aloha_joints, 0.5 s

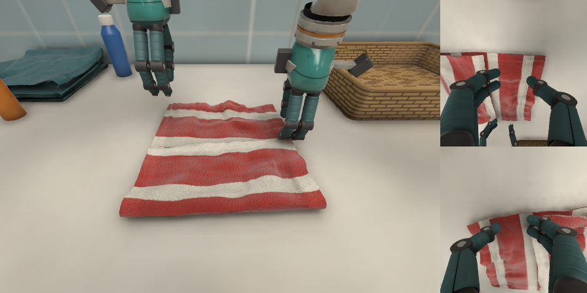R joints 80 47 -81 96 73 -74 -106, 493 -130 39, 15 -1 -99, -98 10 -15, 44, tips 0 -31 146, 12 30 147, -12 30 147. L joints 87 38 -74 76 -93 86 53, 531 102 105, 0 1 -100, 100 -4 0, 44, tips 0 31 146, 12 -30 146, -12 -30 147. Torso joints 483. Base. Head 0 42. Camera 192 0 245, 74 0 -67, 0 -100 0
[1.514, 0.672, -1.289, 1.329, -1.629, 1.494, 0.923, 0.35, 0.000, 0.031, 0.146, 0.012, -0.030, 0.146, -0.012, -0.030, 0.147, 1.405, 0.815, -1.415, 1.668, 1.282, -1.284, -1.843, 0.35, 0.000, -0.031, 0.146, 0.012, 0.030, 0.147, -0.012, 0.030, 0.147, 0.483, 0.000, 0.000, 0.000, 0.000, 0.731]

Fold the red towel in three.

[1.525, 0.637, -1.290, 1.237, -1.627, 1.494, 0.868, 0.35, 0.000, 0.031, 0.146, 0.012, -0.030, 0.146, -0.012, -0.030, 0.147, 1.466, 0.799, -1.374, 1.572, 1.407, -1.356, -1.997, 0.35, 0.000, -0.031, 0.146, 0.012, 0.030, 0.147, -0.012, 0.030, 0.146, 0.483, 0.000, 0.000, 0.000, 0.000, 0.731]
